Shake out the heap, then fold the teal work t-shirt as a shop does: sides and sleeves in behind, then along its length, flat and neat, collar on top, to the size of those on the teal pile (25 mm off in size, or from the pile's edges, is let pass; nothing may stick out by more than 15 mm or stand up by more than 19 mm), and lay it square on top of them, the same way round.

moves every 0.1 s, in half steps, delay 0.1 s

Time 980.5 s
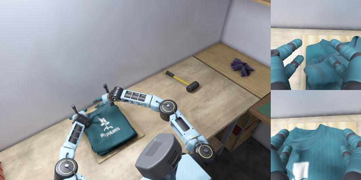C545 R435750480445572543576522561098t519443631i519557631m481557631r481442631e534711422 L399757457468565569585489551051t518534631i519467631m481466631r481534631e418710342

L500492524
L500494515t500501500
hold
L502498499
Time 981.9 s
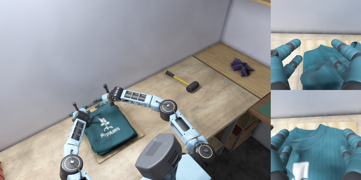C545 R435750480445572542576522561098t519443631i519557631m481557631r481442631e534711422 L398756461466564569585490551055t518536631i519465631m481464631r481536631e422711347

R504500498t500501500m500499500
R504502500t500505501i500493501m500492501r500507501 L504500498t500499500i500502500m500502500r500498500
R506504504504502498500t500503500i500496500m500497500r500504500 L505502497t500495499i500507499m500507499r500493499
R506506508505502497500t500506501i500490502m500491502r500509502 L506504499499498503500t500499500i500501500m500501500r500499500
R508508512508504498500t500503499i500498499m500497499r500502499 L508504498t500495499i500507499m500507499r500493499
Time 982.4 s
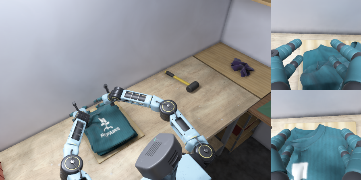C545 R435751480445572543576521561090t519447632i519553632m481553632r481447632e534712422 L398756461466564569585490552049t518533631i519468630m481467631r481533631e422712347

R507512515510504498500t500503499i500498499r500502499 L508504498t500500501i500501500m500501500r500499500
R508512516510504498500t500503500i500499499m500499499r500501499 L508506498501500502500t500499500i500500501m500500501r500500501
R508512516510504498500t500505500i500497499m500496499r500503499 L508506498501500502500i500500501m500500501r500500501
R508512516512504497500t500505500i500496500m500495500r500504500 L508506498t500499500i500500501
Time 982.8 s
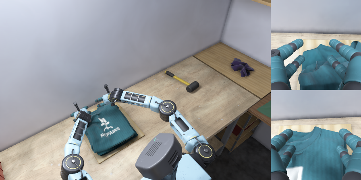C545 R436753484447570548578517561083t519451631i519550631m481549631r481450631e534712422 L399757462465564569585491552047t518532631i519469631m481469631r481531631e423712347

R507514515512504497500t500504500i500490500m500495500r500510500 L508506498499498503500m500501500
R508514516512504497500t500505500i500495500m500494500r500505500 L509506500500498504500t500496500i500506499m500506499r500494499
R509514516510504498500t500505500i500490500m500495500r500510500 L509506500i500502500m500502500r500498500
R509512516510506498500t500505500i500495500m500495500r500505500 L509506500t500495499i500508498m500508498r500492498
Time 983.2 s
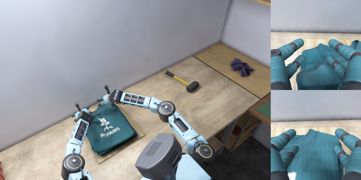C545 R437755487450568553579512560070t519457631i519543631m481543631r481457631e533713422 L400759462463563568585492553042t518530631i519472631m481472631r481528631e423712348

R509512516510506498500t500505500i500495500m500495500r500510500 L508506498501500502500t500498500i500501500m500501500r500499500
R508512516512504497500t500505500i500495500m500495500r500505500 L508506498t500497500i500505499m500505499r500495499
R508512516512504497500t500510500i500495500m500489500r500505500 L508506498501500502500t500501501i500499501m500499501r500501501
R508512516510504498500t500505500i500495500m500495500r500505500 L508504498501498502500t500497500i500505500m500505500r500495500
